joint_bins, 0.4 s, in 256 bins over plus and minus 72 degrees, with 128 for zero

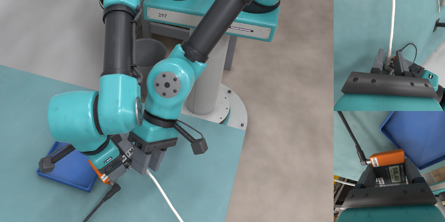R joints -13 73 35 -12 83 -126, 818 -95 76, -13 10 -99, -60 -80 0, 70. L joints -17 56 90 -87 18 149, 813 -9 91, 59 -13 -80, 66 -49 57, 28. Camera 1120 124 716, -58 -16 -80, -27 96 0

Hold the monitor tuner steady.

128 128 128 128 128 128 162 130 119 135 134 127 120 75
